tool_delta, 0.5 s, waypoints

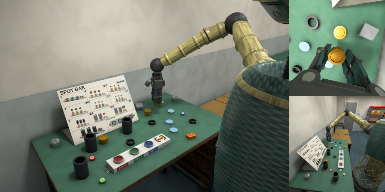R 77 591 1262, 1 100 2, -25 -1 97, 44. Base. Camera 1496, 0 41 91, 100 0 0

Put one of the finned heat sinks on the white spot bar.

R615346481500500514494 B500500500
